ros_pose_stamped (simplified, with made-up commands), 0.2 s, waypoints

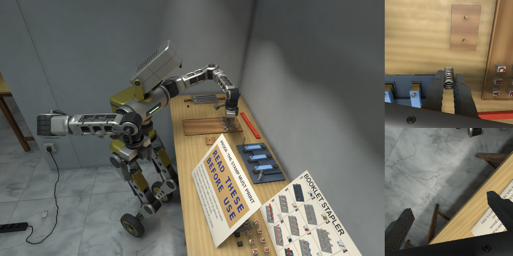R 318 -341 329, 0 0 -100, 0 100 0, 110. L 409 303 161, -1 0 -100, -48 88 0, 15. Base. Camera 792 -755 1009, -40 67 -63, 85 53 4
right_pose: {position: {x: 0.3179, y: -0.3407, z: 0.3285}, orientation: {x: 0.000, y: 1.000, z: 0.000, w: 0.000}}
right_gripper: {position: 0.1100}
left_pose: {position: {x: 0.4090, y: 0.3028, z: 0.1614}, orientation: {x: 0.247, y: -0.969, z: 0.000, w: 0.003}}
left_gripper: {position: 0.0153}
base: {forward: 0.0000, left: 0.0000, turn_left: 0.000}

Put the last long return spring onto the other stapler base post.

right_pose: {position: {x: 0.3186, y: -0.3403, z: 0.3280}, orientation: {x: 0.000, y: 1.000, z: 0.000, w: 0.000}}
left_pose: {position: {x: 0.4580, y: 0.3177, z: 0.1604}, orientation: {x: 0.305, y: -0.952, z: -0.002, w: -0.001}}
left_gripper: {position: 0.0095}
